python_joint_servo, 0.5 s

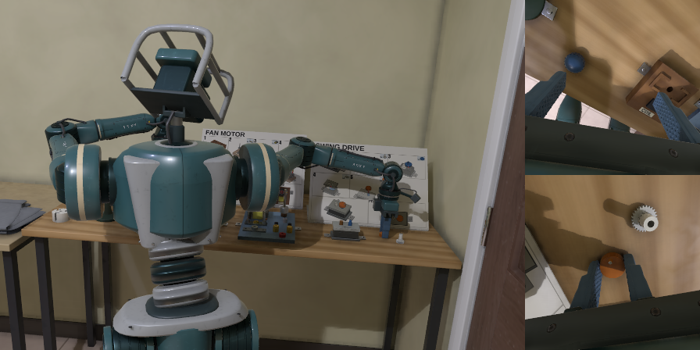R joints 94 36 97 81 -95 -81 -6, 171 -701 835, 0 0 -100, -94 35 0, 29. L joints 99 15 -82 96 -81 99 -98, 411 0 965, 0 0 -100, 0 -100 0, 110. Torso joints 299. Base. Camera -1050 118 1390, 92 -29 -26, -29 -96 5
right.servo_j([1.638, 0.631, 1.697, 1.419, -1.654, -1.418, -0.110])
right.gripper.move(0.029)
left.servo_j([1.721, 0.262, -1.432, 1.672, -1.407, 1.730, -1.707])
left.gripper.move(0.110)
torso.move(0.299)
base.move(0.000, 0.000, 0.000)

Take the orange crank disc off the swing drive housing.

right.servo_j([1.635, 0.630, 1.701, 1.421, -1.650, -1.414, -0.103])
right.gripper.move(0.043)
